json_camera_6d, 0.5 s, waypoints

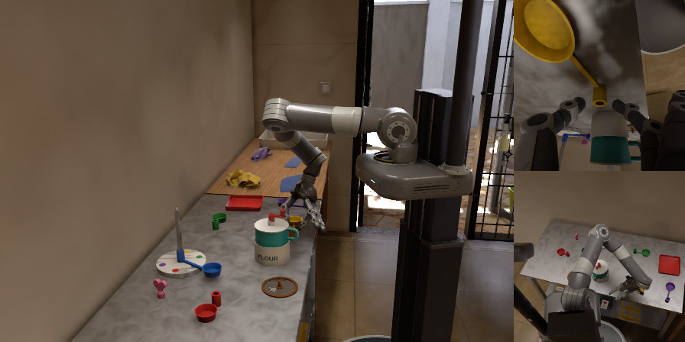R 154 213 1794, -32 94 -14, 77 17 -62, 47, tips 0 -37 176, 30 122 160, 0 33 179, -30 125 157. Base. Camera 802, -2 -95 -30
{"arm": {"position": [0.154, 0.213, 1.794], "rotation": [0.558, 0.302, 0.773, 0.767, 0.170, -0.619], "gripper": 0.047, "thumb": [0.000, -0.037, 0.176], "index": [0.030, 0.122, 0.160], "middle": [0.000, 0.033, 0.179], "ring": [-0.030, 0.125, 0.157]}, "base": [0.000, 0.000, 0.000]}

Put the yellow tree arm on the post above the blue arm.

{"arm": {"position": [0.145, 0.236, 1.789], "rotation": [0.554, 0.302, 0.776, 0.767, 0.177, -0.617], "gripper": 0.008, "thumb": [0.000, -0.024, 0.176], "index": [0.030, 0.125, 0.157], "middle": [0.000, 0.018, 0.178], "ring": [-0.030, 0.124, 0.157]}, "base": [0.000, 0.000, 0.000]}
